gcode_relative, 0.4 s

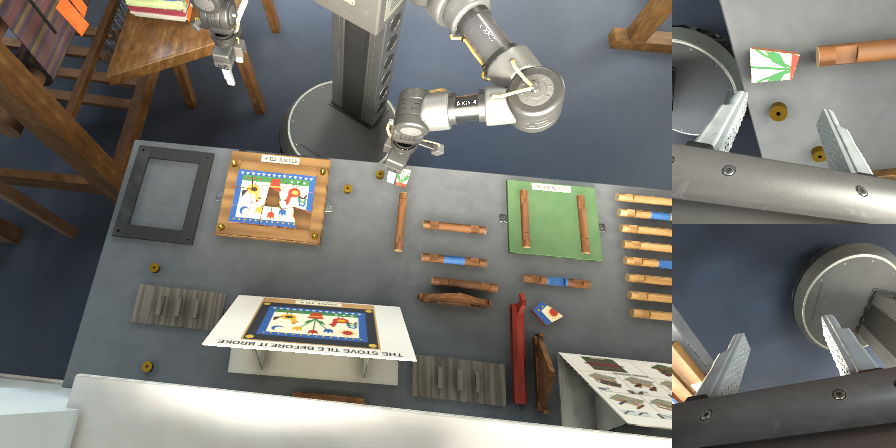R 357 -144 122, 0 0 -100, -92 -39 0, 71. L 330 394 82, 0 -1 -100, 99 16 0, 68. Base. Camera 900 587 1179, -29 -20 -94, -58 81 1

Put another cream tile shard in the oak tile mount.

T2 G91 G1 X-16.3 Y18.7 Z-14.3 A0.2 B0.1 C-2.4 S68.2
